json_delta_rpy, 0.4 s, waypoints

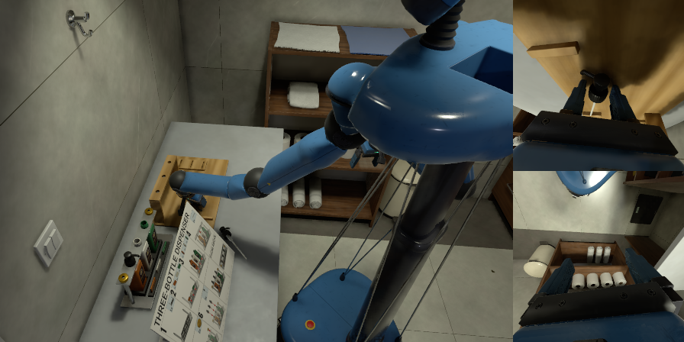R 251 -230 959, 24 -2 -97, 45 89 9, 94. L 591 379 846, 20 -39 -90, 89 46 0, 44. Base. Camera -352 888 1979, 56 -49 -67, -64 -77 2

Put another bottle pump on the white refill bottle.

{"right": {"position": {"x": -0.2, "y": 0.0, "z": 0.0}}, "left": {"position": {"x": 0.0, "y": 0.1, "z": -0.1}, "rotation": {"roll": 0.1, "pitch": -0.1, "yaw": 0.0}, "grip": 0.20}}
